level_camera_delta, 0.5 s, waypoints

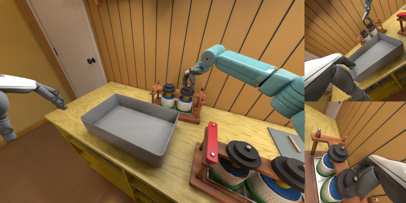R 212 288 542, 2 100 -1, -23 1 97, 45, tips 15 15 125, 21 75 126, 4 75 125. L -281 182 180, 0 100 1, -32 1 -95, 94, tips 15 8 124, 21 -101 126, 4 -101 126. Base. Head -8 36. Camera 484, 0 59 81, 100 0 0

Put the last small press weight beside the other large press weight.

R500501499500500500506t500497500i500503500m500504500 L500500500500500500501t500500500i500500500m500500500
